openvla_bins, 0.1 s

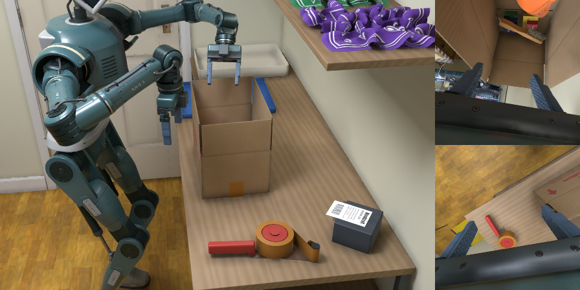R -123 -43 1408, 2 85 53, 17 -52 84, 110. L 18 -212 1689, -6 99 -15, 100 4 -8, 80. Base. Camera 1828, -1 -85 -53

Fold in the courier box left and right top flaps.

128 128 128 128 128 128 255 128 128 128 128 128 128 185 127 131 139
